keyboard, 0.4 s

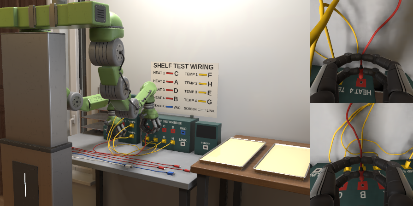R -19 451 1903, 6 99 11, -86 0 51, 0, tips 19 -7 131, 18 7 130, -18 11 129, -18 -11 129. L -220 514 2013, 14 99 7, -86 9 50, 0, tips 18 7 131, 18 -6 131, -18 -11 130, -18 11 130. Base. Camera 1351, 0 14 99, 100 -1 0

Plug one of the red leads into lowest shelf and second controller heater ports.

R> d1 w3 L> d2 f1 w3
